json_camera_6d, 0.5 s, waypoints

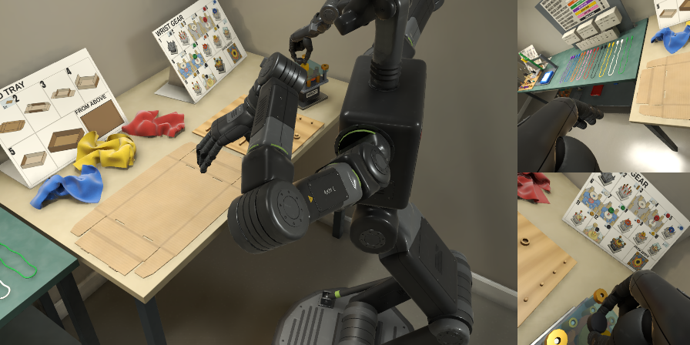R 148 -403 1874, 3 76 64, -86 -31 41, 10, tips 16 29 124, 17 63 125, 7 45 63, -10 42 56, -22 42 51. L -56 -29 1106, 3 77 63, 100 -7 4, 96, tips 15 12 123, 21 -106 124, 4 -106 125, -13 -107 122, -28 -104 102. Base. Camera 1069, -3 -77 -64
{"right": {"position": [0.148, -0.403, 1.874], "rotation": [-0.512, 0.563, -0.648, -0.858, -0.313, 0.407], "gripper": 0.010, "thumb": [0.016, 0.029, 0.124], "index": [0.017, 0.063, 0.125], "middle": [0.007, 0.045, 0.063], "ring": [-0.010, 0.042, 0.056], "little": [-0.022, 0.042, 0.051]}, "left": {"position": [-0.056, -0.029, 1.106], "rotation": [-0.073, -0.632, 0.772, 0.997, -0.070, 0.038], "gripper": 0.096, "thumb": [0.015, 0.012, 0.123], "index": [0.021, -0.106, 0.124], "middle": [0.004, -0.106, 0.125], "ring": [-0.013, -0.107, 0.122], "little": [-0.028, -0.104, 0.102]}, "base": [0.000, 0.000, 0.000]}

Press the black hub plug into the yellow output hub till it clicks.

{"right": {"position": [0.169, -0.413, 1.907], "rotation": [-0.510, 0.567, -0.647, -0.859, -0.309, 0.407], "gripper": 0.000, "thumb": [0.019, 0.051, 0.116], "index": [0.019, 0.041, 0.117], "middle": [0.007, 0.045, 0.063], "ring": [-0.011, 0.042, 0.056], "little": [-0.021, 0.042, 0.050]}, "left": {"position": [-0.056, -0.029, 1.107], "rotation": [-0.073, -0.631, 0.772, 0.997, -0.070, 0.038], "gripper": 0.096, "thumb": [0.015, 0.012, 0.123], "index": [0.021, -0.106, 0.124], "middle": [0.004, -0.106, 0.125], "ring": [-0.013, -0.107, 0.122], "little": [-0.028, -0.104, 0.102]}, "base": [0.000, 0.000, 0.000]}
